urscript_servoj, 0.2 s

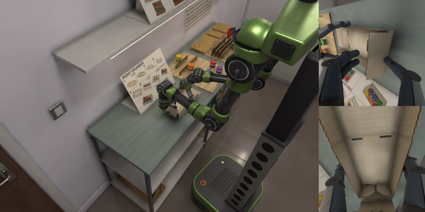R joints -28 7 80 -7 -45 -155, 523 29 907, -1 17 -98, -99 -17 -2, 126, tips 0 -74 147, 12 75 146, -12 77 145. L joints 3 3 93 -6 -96 -85, 496 181 949, 9 -55 -83, -13 82 -56, 56, tips 0 37 146, 12 -36 147, -12 -37 147. Torso joints 806. Base. Camera -199 918 2062, 50 -46 -74, -69 -72 -2
servoj([-0.4873, 0.1269, 1.3914, -0.1155, -0.7900, -2.7096]) # right
rq_move(0) # right
set_thumb([0.000, -0.074, 0.147]) # right
set_index([0.012, 0.075, 0.146]) # right
set_middle([-0.012, 0.077, 0.145]) # right
servoj([0.0592, 0.0595, 1.6149, -0.1107, -1.6813, -1.4789]) # left
rq_move(142) # left
set_thumb([0.000, 0.037, 0.146]) # left
set_index([0.012, -0.036, 0.147]) # left
set_middle([-0.012, -0.037, 0.147]) # left
set_torso([0.806])
set_base([0.000, 0.000, 0.0000])

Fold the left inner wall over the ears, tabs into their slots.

servoj([-0.4865, 0.1332, 1.3672, -0.1072, -0.7892, -2.7129]) # right
rq_move(16) # right
set_thumb([0.000, -0.065, 0.150]) # right
set_index([0.012, 0.065, 0.150]) # right
servoj([0.1059, 0.0594, 1.6001, 0.0038, -1.6578, -1.5130]) # left
rq_move(145) # left
set_thumb([0.000, 0.035, 0.146]) # left
set_middle([-0.012, -0.036, 0.147]) # left
set_base([0.000, 0.000, 0.0002])
